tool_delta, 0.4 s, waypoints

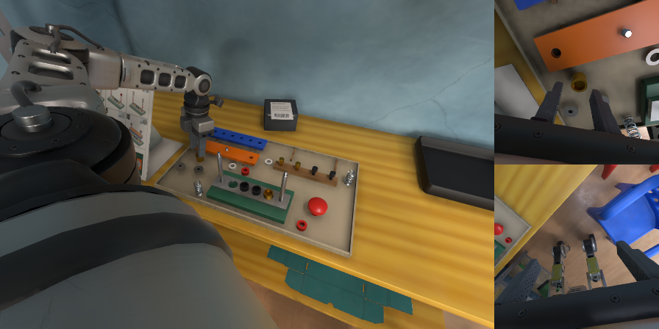R 337 181 57, 0 100 0, 60 0 -80, 110. L -154 459 535, -12 99 -9, 61 0 -79, 40. Base. Head 53 45. Camera 513, 0 70 71, 100 0 0

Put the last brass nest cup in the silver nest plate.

R500500500 L502503518500500501500 B500500500
